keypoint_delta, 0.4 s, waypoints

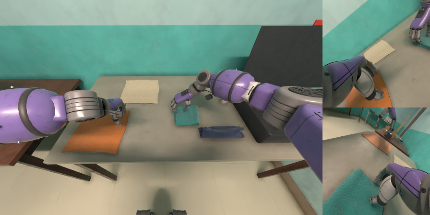R 112 484 405, 5 100 -1, -100 5 0, 35, tips 15 22 124, 21 72 125, 4 72 125, -12 73 121. L -180 395 286, 0 100 1, 0 1 -100, 50, tips 15 -15 124, 21 -79 125, 4 -79 125, -13 -80 122. Base. Head 0 49. Camera 518, 0 75 66, 100 0 0

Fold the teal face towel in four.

R500513500496501501505501501t500500500i500500500m500500500r500500500 L500499500501500495501500504t500500500i500500500m500500500r500500500 B500499500
